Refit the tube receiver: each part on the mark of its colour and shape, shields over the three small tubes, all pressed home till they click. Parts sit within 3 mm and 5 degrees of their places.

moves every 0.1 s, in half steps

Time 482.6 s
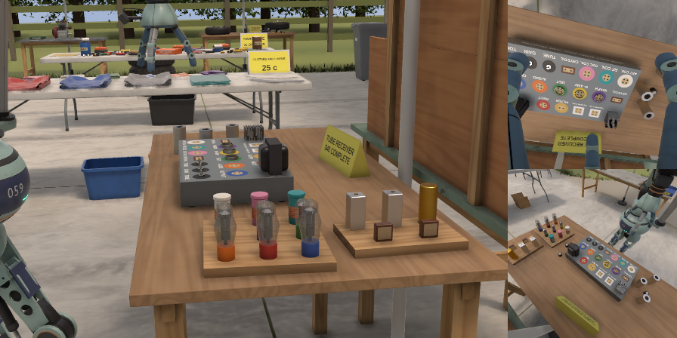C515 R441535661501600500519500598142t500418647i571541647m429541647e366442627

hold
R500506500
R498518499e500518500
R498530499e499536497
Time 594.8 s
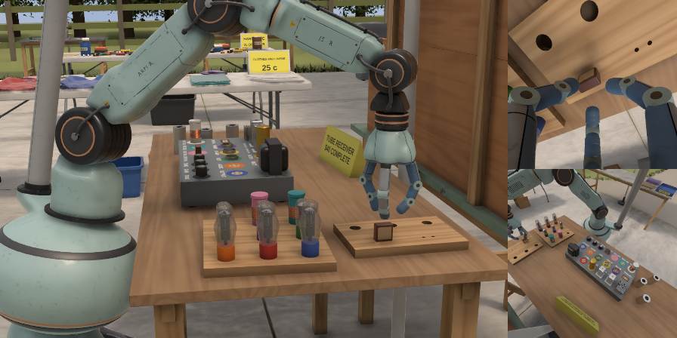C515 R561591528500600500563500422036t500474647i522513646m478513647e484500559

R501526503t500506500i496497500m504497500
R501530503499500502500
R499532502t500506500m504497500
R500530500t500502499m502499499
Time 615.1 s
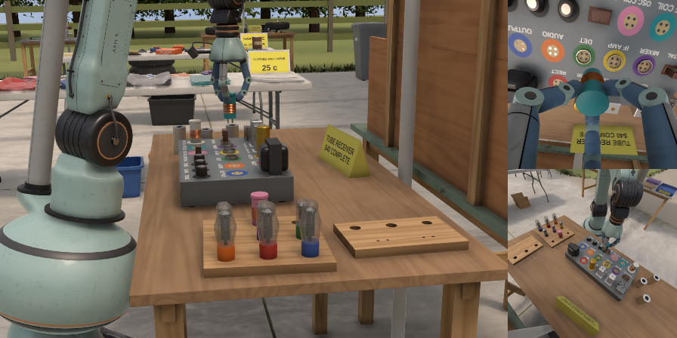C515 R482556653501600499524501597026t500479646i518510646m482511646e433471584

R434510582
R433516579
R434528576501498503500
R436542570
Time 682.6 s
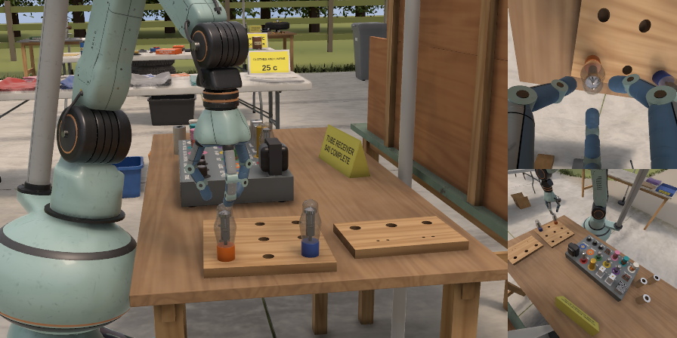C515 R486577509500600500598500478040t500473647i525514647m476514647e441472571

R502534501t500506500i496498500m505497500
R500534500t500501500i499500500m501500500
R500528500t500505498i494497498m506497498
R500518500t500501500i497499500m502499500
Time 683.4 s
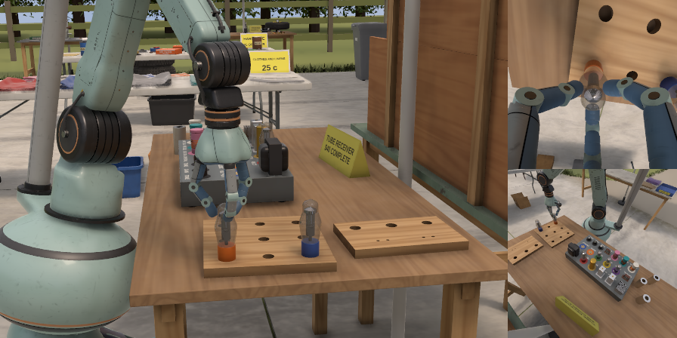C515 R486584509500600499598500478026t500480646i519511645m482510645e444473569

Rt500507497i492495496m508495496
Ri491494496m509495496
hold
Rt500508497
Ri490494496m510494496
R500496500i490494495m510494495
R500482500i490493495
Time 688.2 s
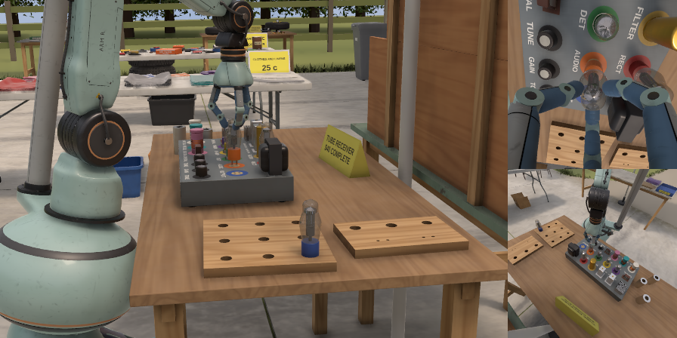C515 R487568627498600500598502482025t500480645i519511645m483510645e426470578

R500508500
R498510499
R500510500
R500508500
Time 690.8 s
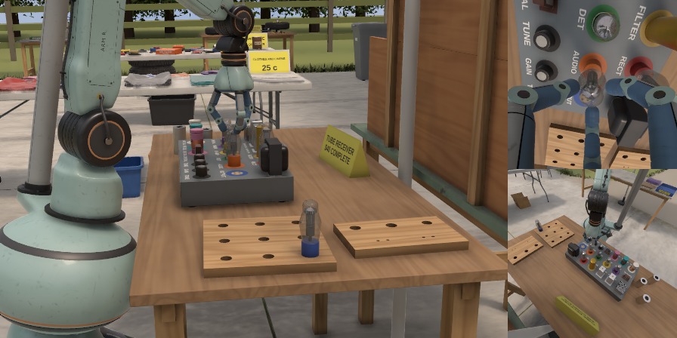C515 R487570627499600500598502482034t500475645i522513644m479512644e426470578

R519454473t500496501i502501501m496502501
R534458452i503502502m497502502
R546470435500500500500t500497501
R554484423t500498501m498501501
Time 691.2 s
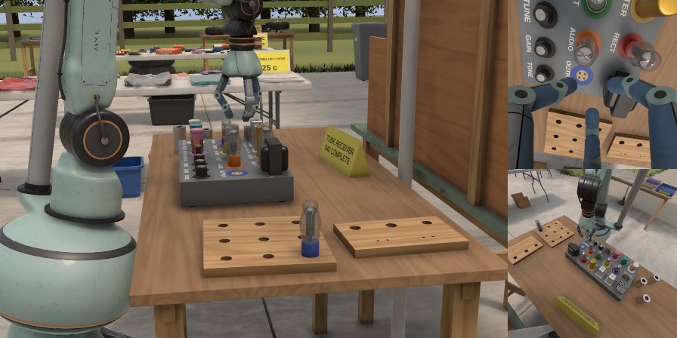C515 R494561618498600501598502482041t500472646i525514646m475514646e423469577

R556496415
R553504412
R550508409i501500500
R548510408
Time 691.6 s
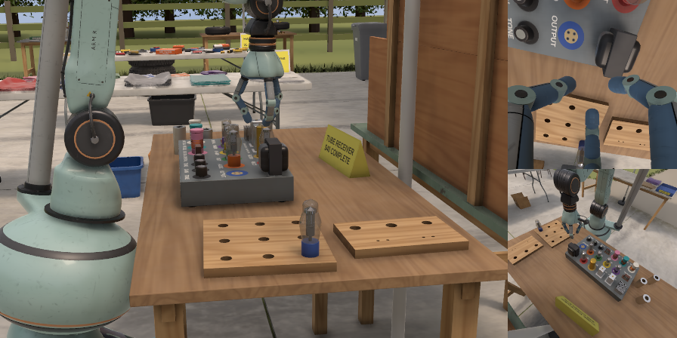C515 R505561599498600501598502482043t500470647i525515646m474515646e426470581

R544512407
R540512406499500497500
R539512405
R535512402
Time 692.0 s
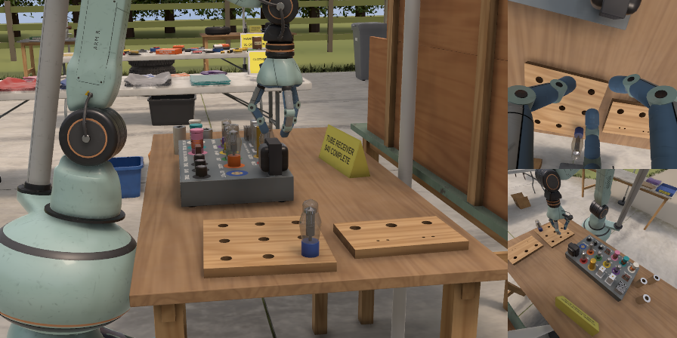C515 R514563578499600501598501482044t500470647i526515646m474515646e433471582

R533512401
R529512402
R525512401
R523512400
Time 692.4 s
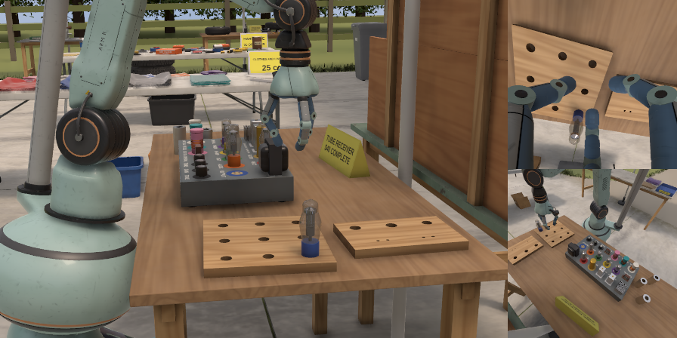C515 R520565557499600501598501482044t500470647i526515646m474515646e442473579

R520512397
R516512398
R511512399499500497500
R509514400
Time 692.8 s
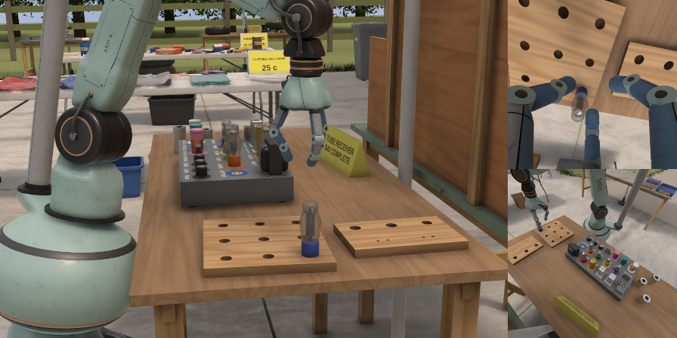C515 R523567535500600501598501482044t500470647i526515646m474515646e451476572

R506516403
R504520409
R502522429
R500520454
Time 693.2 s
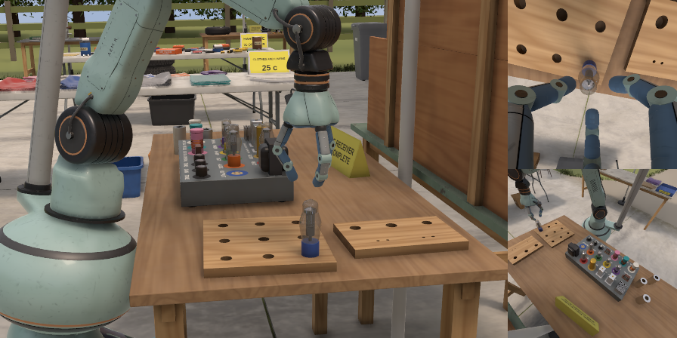C515 R524572516500600501598500482044t500470647i526515646m474515646e458479564

R500512479
hold
R500500500
hold
R500502500
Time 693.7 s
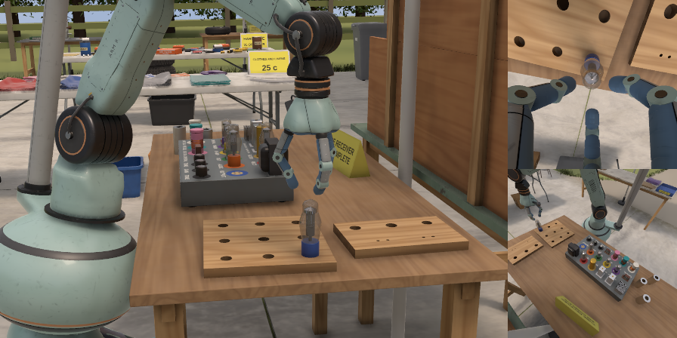C515 R524573513500600500598500482044t500470647i526515646m474515646e459480562

R500516500
R498528499t500505500i496498500m504498500
R498536499
R498536499t500505500m504498500
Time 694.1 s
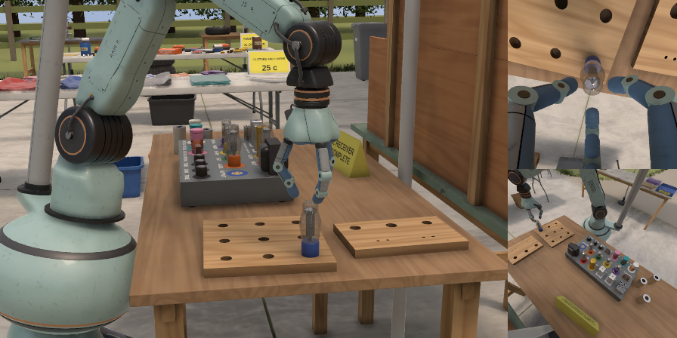C515 R524578513500600500598500482038t500474647i524514646m476513646e460481561

R500536500t500503500i496498500m504498500
R500532500t500504499i496498499m504498499
R500520500t500501500i498499500m502499500
Rt500505498i495497498m505497498
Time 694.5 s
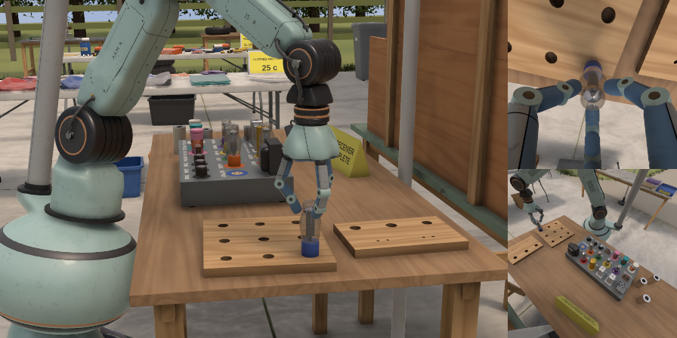C515 R524585513500600500598500482030t500478646i520512646m480511646e463482560

Rt500499501i500500501m500500501
hold
Rt500504499i495497498m506497498
Rt500510496i488493494m512493494
Rt500513494i484491492m516491492
hold
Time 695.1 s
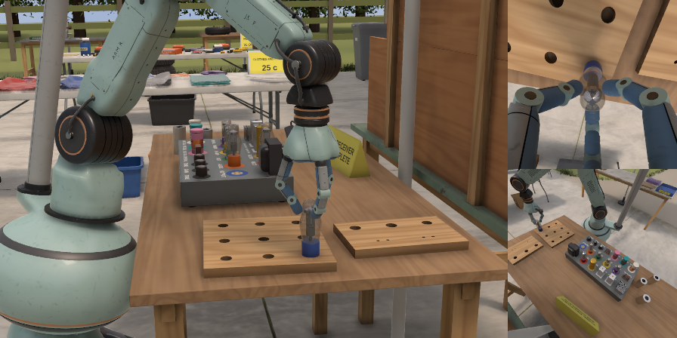C515 R524585513500600500598500482026t500479646i518511646m482510646e463482560

Ri486492493
hold
hold
R500482500
R501466503
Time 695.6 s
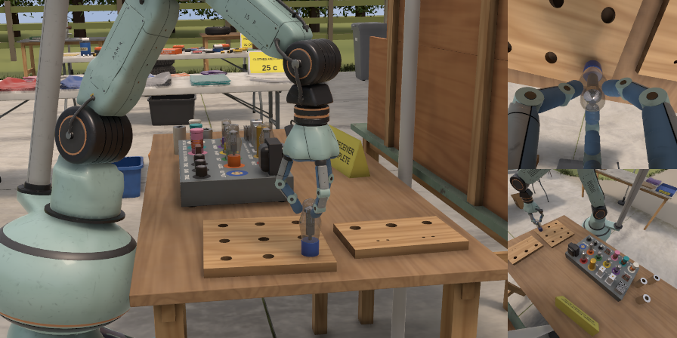C515 R524583513500600500598500482025t500480646i518511646m482510646e462482560

R508458515
R517456533
R531456556500498500500
R538456577
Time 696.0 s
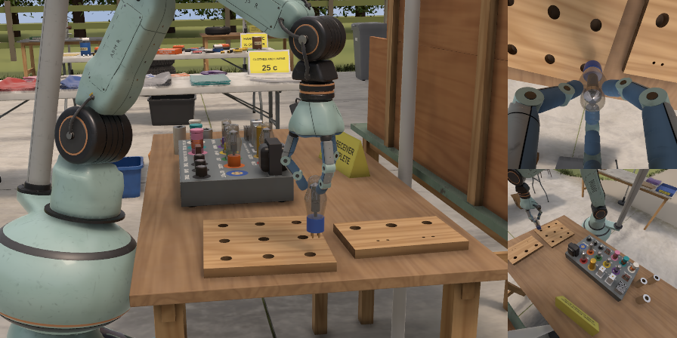C515 R528574519500600500598500483025t500480646i518511646m482510646e460480564

R537462587
R536466591
R531468594
R524468596500498500500
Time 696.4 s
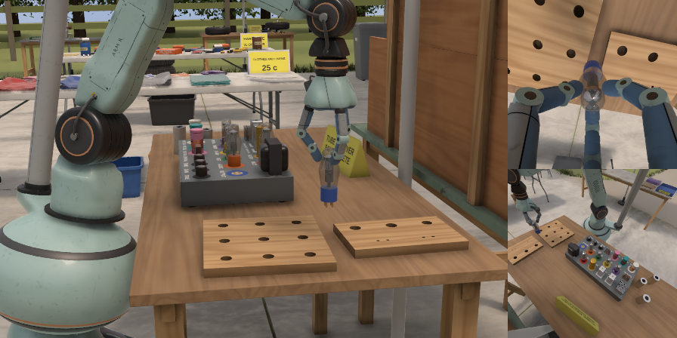C515 R535566539500600500599500483025t500480646i518511646m482510646e458479571

R515468597
R508470599
R498470598502498501500
R489470595
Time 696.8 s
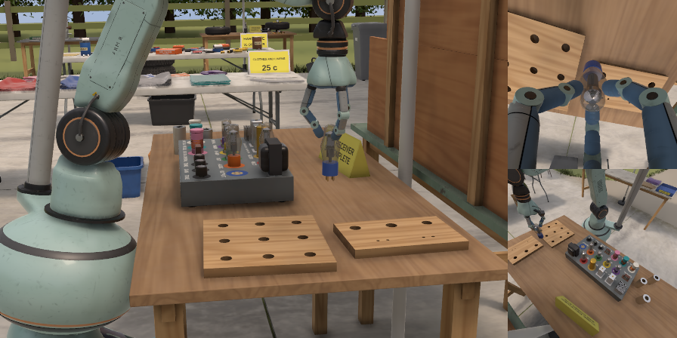C515 R537559561500600499599500484025t500480646i518511646m482510646e454477578

R477470593
R465470592
R454470586
R445470579502498501500
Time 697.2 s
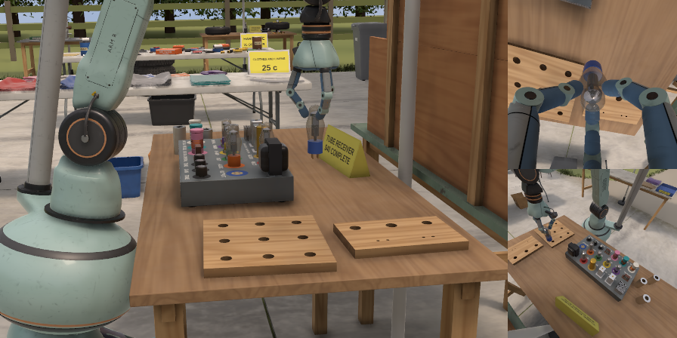C515 R531553581500600499599500485025t500480646i518511646m482510646e445474582

R437470574
R430470568
R421472563
R417476557499498502500
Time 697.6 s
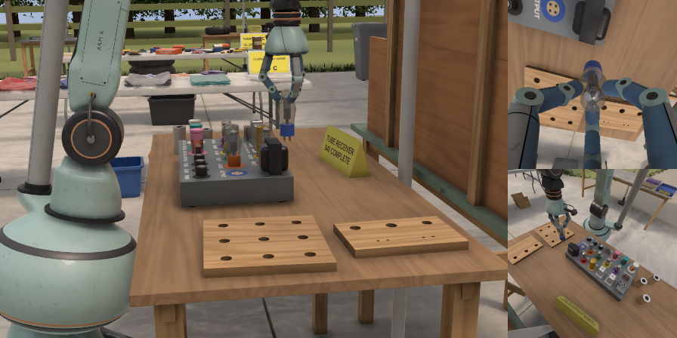C515 R516547596501600500599499485025t500480646i518511646m482510646e430470582

R412488552
R412504545
R419526537
R430548530
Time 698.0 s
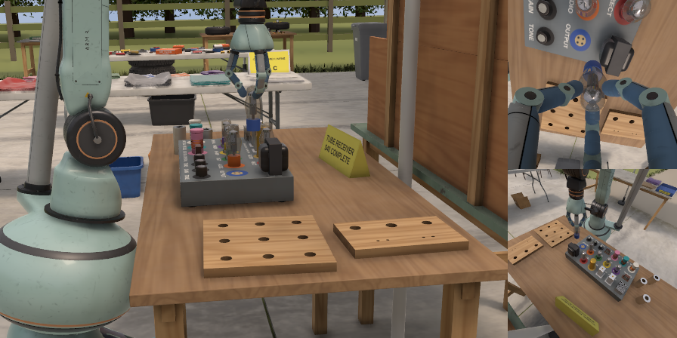C515 R497547606500600499599500486025t500480646i518511646m482510646e417469577

R447570521
R467582512
R484572505
R494552500
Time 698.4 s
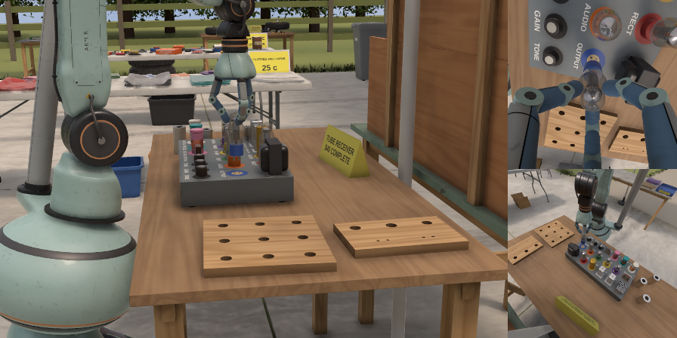C515 R489563610500600499599500486025t500480646i518511646m482510646e416469575

R498526499
R500508500
hold
hold
R502502501
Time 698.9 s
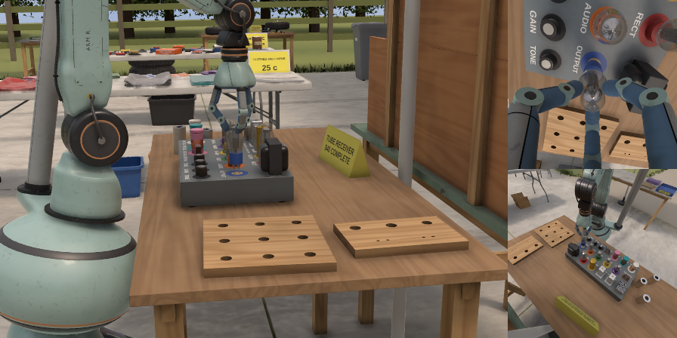C515 R489567609500600500599500486025t500480646i518511646m482510646e417469575

R503506499501498498500
R503508499
R503508499
R502508501
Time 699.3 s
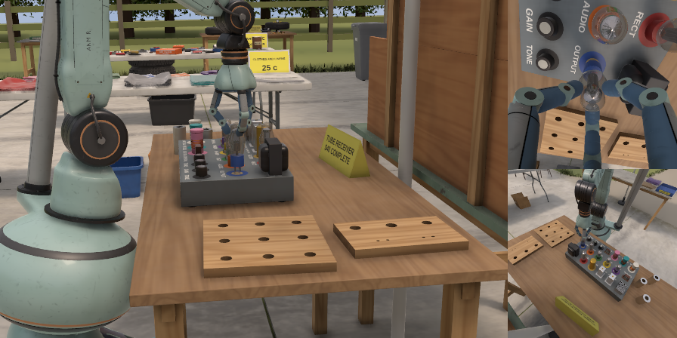C515 R489568609500600500599500487025t500480646i518511646m482510646e418469575

R502510501
R500510500
R500508500
R500508500
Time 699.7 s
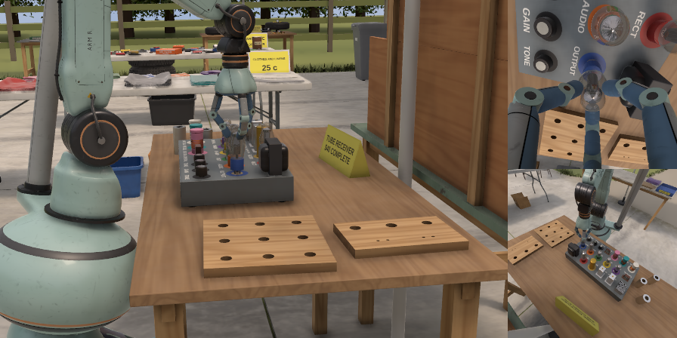C515 R489570609500600500599500487025t500480646i518511646m482510646e419469576

R500510500
R500510500
R500508500
R500506500
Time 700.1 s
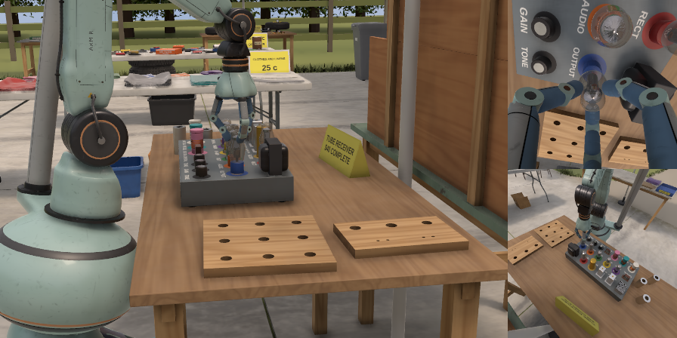C515 R489572609500600500599500487025t500480646i518511646m482510646e420469576

hold
hold
R500508500t500518491i477487485m523488485
R500512500t500526485i467482476m533482475
R500514500i467481475
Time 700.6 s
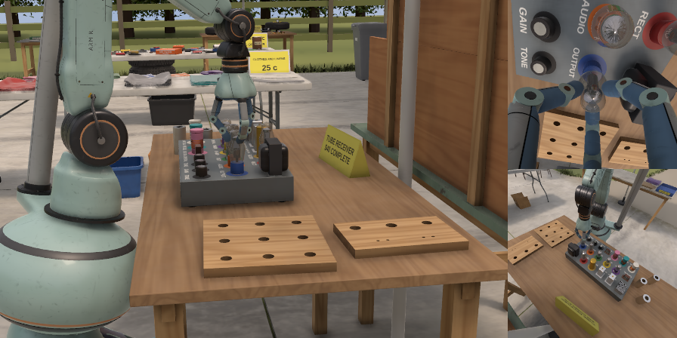C515 R489573609501600500599500487024t500480645i518511645m483510645e420469576

R502518501t500526485
R500522500t500526485m532481476
R500524500
R502528501
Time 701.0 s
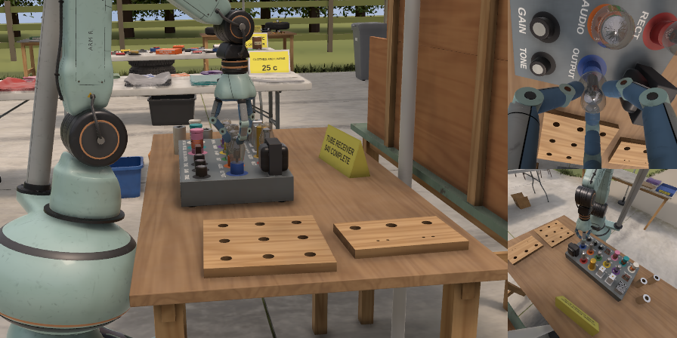C515 R489573609501600500599499487024t500481645i518511644m483510645e420469576

R502532501
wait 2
R500516500t500520490i475485484m525485484
R500502500t500507497i490494496m510495496
R500500500t500499500i501500500m499500500
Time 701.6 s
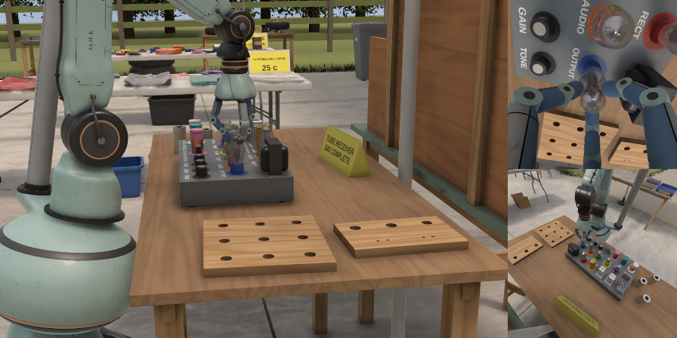C515 R489573609500600500599500487025t500480645i518510645m483510645e420469576

R500500500t500497500i502502500m498501500
R500496500t500496500i504503500m497502500
R502488501t500494501i506504501m494504501
R502468501t500493501i506503501m494505501
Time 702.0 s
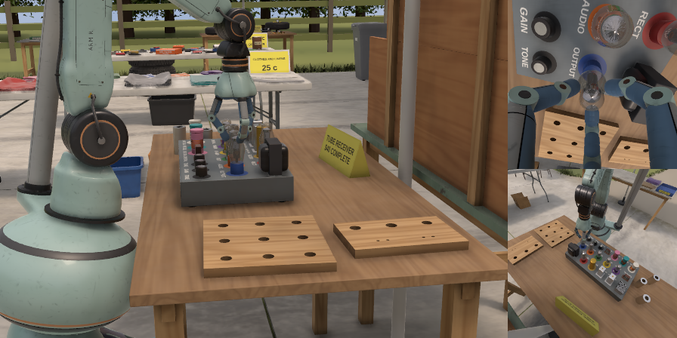C515 R489572609500600500599500487034t500475645i522513645m479512645e419469576

R499452502t500495501i504502501m495503501
R493450515i502501501
R486460531500498500500t500494501i506503501m494503501
R478474556500494500500
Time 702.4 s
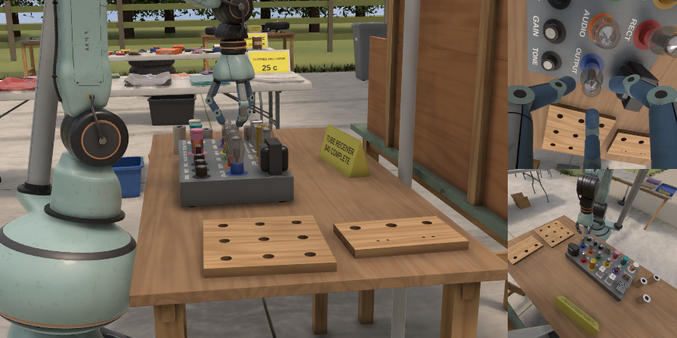C515 R488562613501600500599499488045t500469646i526515646m474515646e416469573

R468488580500492500500t500495500m495503500
R464500593499490502500
R461506597501490503500i501501500m499501500
R461512597502490501500
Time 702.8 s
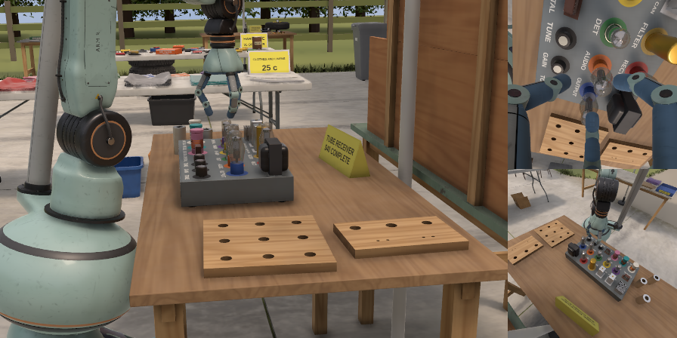C515 R481561632500600500600500495055t500464646i531518647m469518646e423469573

R460514599502490501500
R461514597502490501500
R463514597502490501500
R460516599502490501500
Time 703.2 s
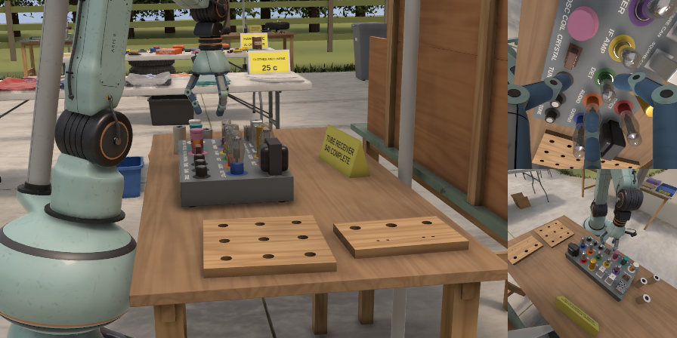C515 R472563653501600500600499502056t500464646i531518647m469518647e432471582

R460516599502490501500
R460516600502490501500
R462516599502492501500
R463516597502490501500
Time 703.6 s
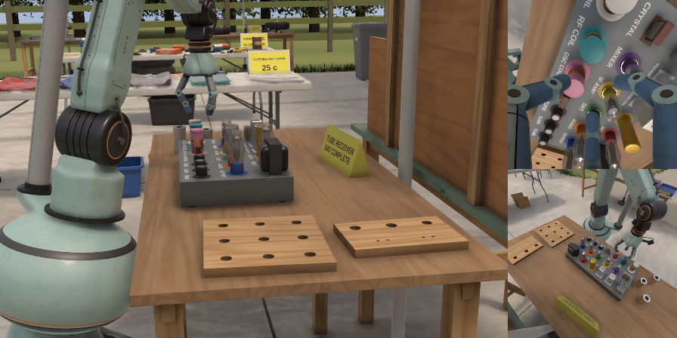C515 R463567674501600500600499509056t500464646i531518647m469518647e437474597

R460514599502490501500
R461514597502490501500
R460516599502490501500
R461516597500490500500
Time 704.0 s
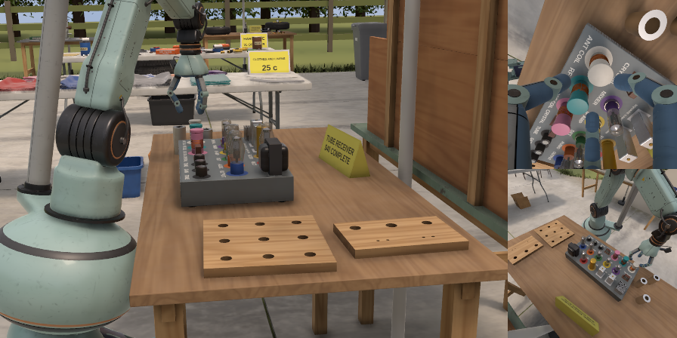C515 R455570695501600500599499517056t500464646i531518647m469518647e438481614

R460516599502490501500
R460520599502490501500
R464522593502492501500
R464530593502492501500
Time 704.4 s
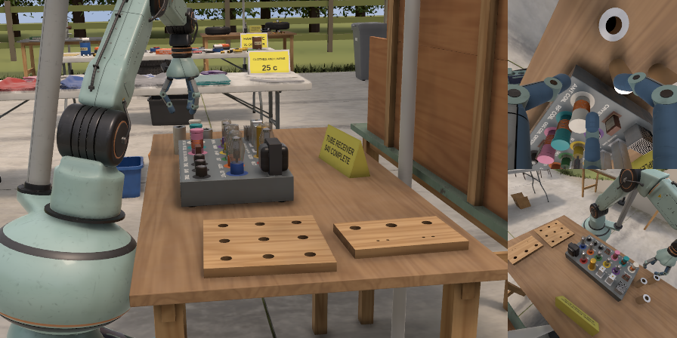C515 R447573717500600500597500524056t500464646i531518647m469518647e436493632

R466536586502492501500
R477538560500492500500
R487534534
R495522515
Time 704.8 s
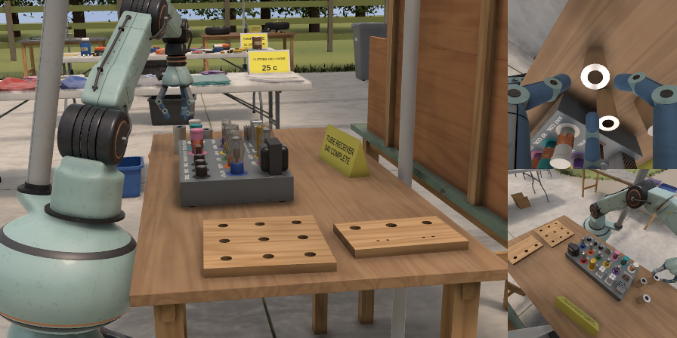C515 R441581730500600499596500528056t500464646i531518647m469518647e433506645

hold
R501500498502500501500
hold
hold
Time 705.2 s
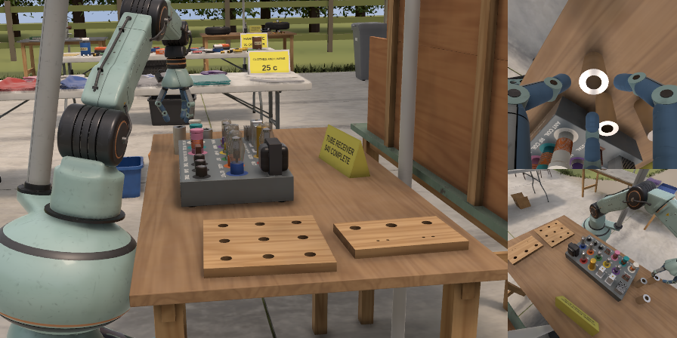C515 R441582731500600500596500529056t500464646i531518647m469518647e433506645

R499512504
R498522508t500504500i496497500m504497500
R498530506
R499532502500502500500t500504500i496497500m504497500
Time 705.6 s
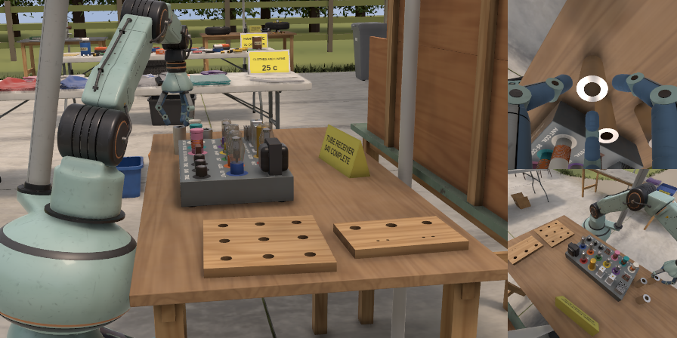C515 R441586732500600500596500528050t500467646i528516647m471516647e433507646

R500532500t500501500i499500500m501500500
R500526500t500504499i494497498m506497498
R500514500t500503500i498499500m502499500
R500504500t500504499i494497498m506497498
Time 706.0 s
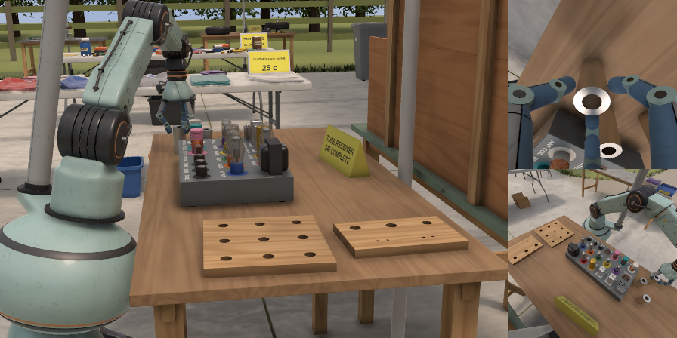C515 R441592732500600500596500528041t500471646i524514646m476514646e434509647

Rt500499501i501501501m499501501
Rt500503500i495497499m505497499
Rt500507498i490494497m510494497
Rt500513495i484491493m516491493
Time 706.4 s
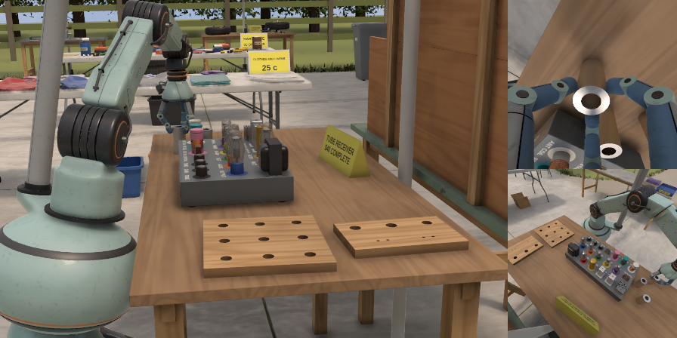C515 R441592732500600500596500528036t500473646i522513646m478513646e434509647

hold
hold
Ri487492494
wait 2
R500484500
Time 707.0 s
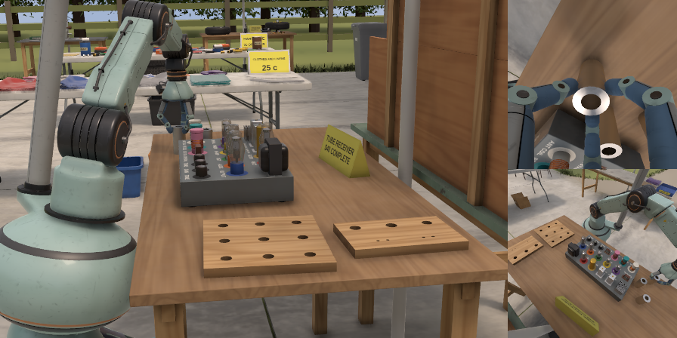C515 R441592732500600500596500528034t500474645i521512645m479512645e434509647

R501462498
R504434493
R508414488
R512408475
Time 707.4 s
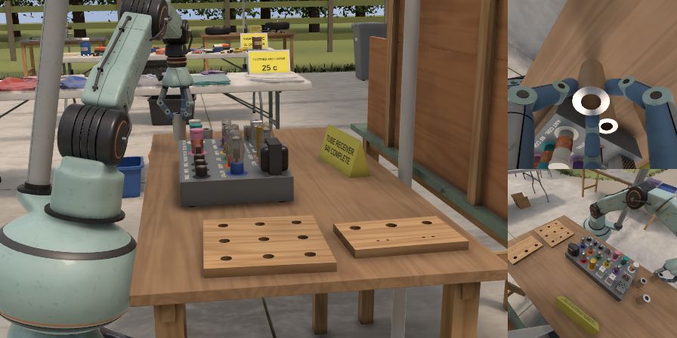C515 R442578730500600500596500528034t500474645i521512645m479512645e434505644

R519410460
R528418444
R536432434
R541448423
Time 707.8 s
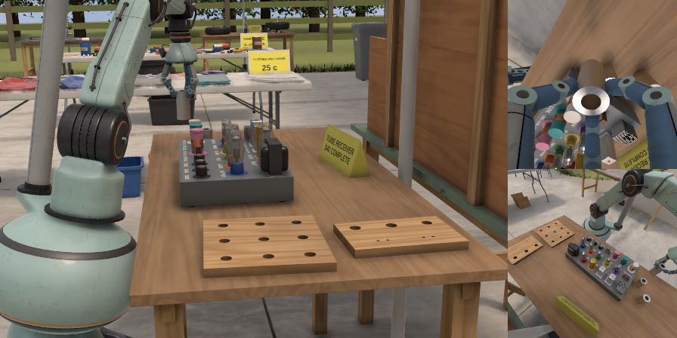C515 R447561719500600500596500528034t500474645i521512645m479512645e436493633

R544462415
R546474410
R546482408
R549488406
